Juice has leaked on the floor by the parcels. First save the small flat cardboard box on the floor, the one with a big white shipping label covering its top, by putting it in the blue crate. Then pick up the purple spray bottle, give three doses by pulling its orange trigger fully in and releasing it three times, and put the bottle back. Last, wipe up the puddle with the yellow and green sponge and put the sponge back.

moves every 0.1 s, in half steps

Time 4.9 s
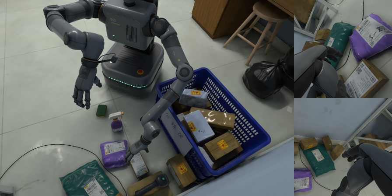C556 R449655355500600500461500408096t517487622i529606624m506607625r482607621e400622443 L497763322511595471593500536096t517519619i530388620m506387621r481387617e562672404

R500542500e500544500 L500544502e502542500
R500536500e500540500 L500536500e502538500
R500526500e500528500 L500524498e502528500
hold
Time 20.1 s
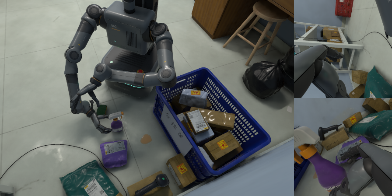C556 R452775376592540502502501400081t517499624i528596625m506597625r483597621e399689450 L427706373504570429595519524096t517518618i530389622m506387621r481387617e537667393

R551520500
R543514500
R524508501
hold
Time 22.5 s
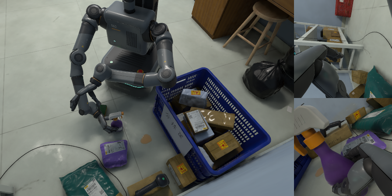C556 R461778376591540501501500400045t517513624i526574625m506576624r485578621e404692450 L427706373504570429595519524096t517518618i530389621m506387621r481387617e537667393

R500474500 L507510504497502504500e508500502
R496448499 L515522507493504505500
R481424492500504502500 L522532511489504504500
R458420485502508509500 L525540515487504505500
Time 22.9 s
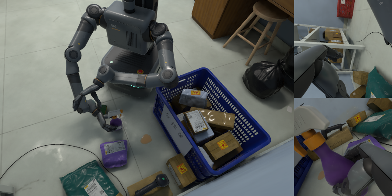C556 R460770376591541500500501400045t516513624i526573625m506576624r485579621e396684449 L429710374501567426595522522096t517518618i530389621m506387621r481387617e540669394

R429440476505514513500 L531546520486506507500
R410472470507518516500 L535548519484506509500
R401492466509520518500 L533548517484506507500
R405494465507520518500 L527544516487506505500e524522513
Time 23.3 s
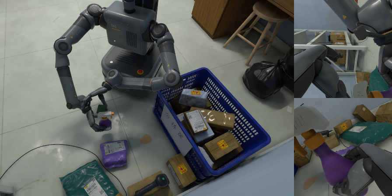C556 R442762369585552491487505401045t516513624i526573625m506576624r485579621e387671450 L436719378494558419594531515096t517518618i530389621m506387621r481387617e547677398

R424494473505516515500t506538490 L520532512491504506500e517512507
R442498482504512511500 L515522509493502505500e513512507
R471496490 L509512504
R489498496502502502500
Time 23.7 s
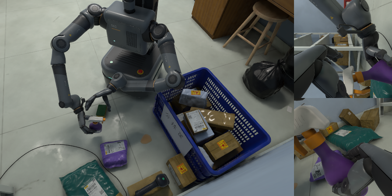C556 R429762365580559486478506403045t517513624i526573625m506576624r485578621e386668450 L439724379490554416593535512096t517518618i530389621m506387621r481387617e550680399

hold
R500496500
hold
Li500497498
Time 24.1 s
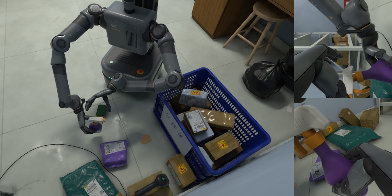C556 R429762365579559486478507403045t517513624i526573625m506576624r485578621e386667450 L439725379491554416593534512096t517518618i530388621m506387621r481387617e550680399

hold
L495504495498500502500t500501500i500502500r500502502
L485512483493500503500t500497501i500504501m500501500
L479520473491498504500t500499501i500499499m500502501r500501501
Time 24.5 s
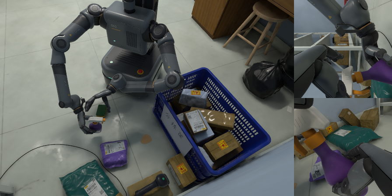C556 R429762365579559486478507403045t517513624i526573625m506576624r485578621e386667450 L438726378490552415593535511096t517518619i529394623m506387621r482388619e549681399

L478524465491498506500t500499501r500501500
L485524464491500504500
L491520464e486504499
L495516466e488500498
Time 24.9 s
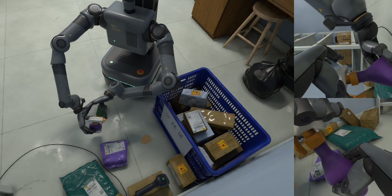C556 R429762365579559486477507403045t517513624i526573625m506576624r485578621e386667450 L434731370490547412592539510096t517517620i529394623m506389622r482389619e545684400

L496514469e492500498
L498510477e494500499
L500502490
hold
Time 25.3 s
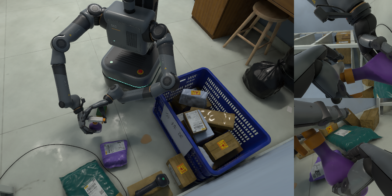C556 R429762365579559486478507403045t517513624i526573625m506576624r485578621e386667450 L433733365489547412592539510096t517517620i529394623m506389622r482389619e543684399

hold
hold
L501502494t500495503i499506502m500504503r500504502
L502502490t500490504i499512502m500510503r501510502
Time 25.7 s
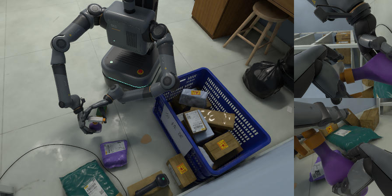C556 R429762365579559486478507403045t517513624i526573625m506576624r485578621e386667450 L433733365489547412592539510096t517516620i529396624m506389623r482390619e544684399

Lt500488504i499512501m500512502r501511502
L500500498t500501499i499509499m500512500r501510501
Li500496499m500512500r501511500
Li501493500m500512500r501512500
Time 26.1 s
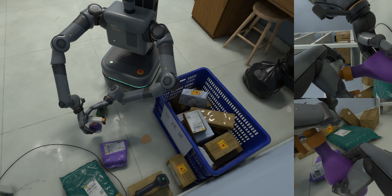C556 R429762365579559486477507403045t517513624i526573625m506576624r485578621e386667450 L434734364490547412592539510090t517512621i528407625m506405625r483405621e544684399

Lt500503499m500512500r501511500
Li500498500m500512500r501512500
L500498500m500504500r500503500
Lt500487503i499508501r500496500
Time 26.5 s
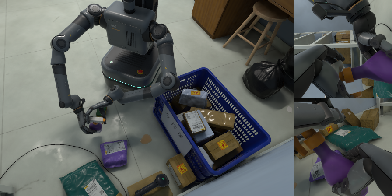C556 R429762365579559486478507403045t517513624i526573625m506576624r485578621e386667450 L433734364489547412592539510091t517516620i528400625m506417625r484418621e544684399

Lt500472505i499516502m500503499
Lt501463503i499521502m500508498
Lt502470502m500512498
Lt501467502i499521497m500521496r500503500
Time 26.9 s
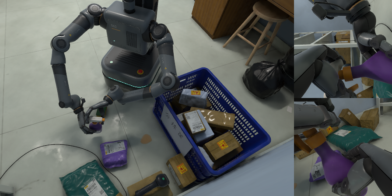C556 R429762365579559485477507403045t517513624i526573625m506576624r485578621e386667450 L433734364490547412592539510068t518499624i527412627m506417624r484412621e544684399

Li499520497m500520496r501509500
Lt500470501i499517497m500519496
Lt500469500i499515498m500517496
Lm500516496
